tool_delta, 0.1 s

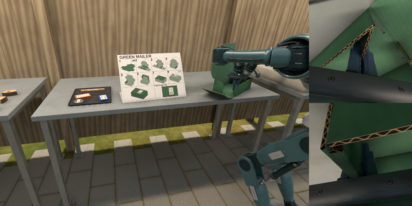R 658 445 1366, -28 91 31, -73 1 -68, 9. L 551 429 1188, -1 100 7, -98 -2 20, 2. Base. Camera 475, 0 42 91, 100 -1 0

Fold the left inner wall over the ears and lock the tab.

R508500514501500500491 L499494502500501515498 B500500500
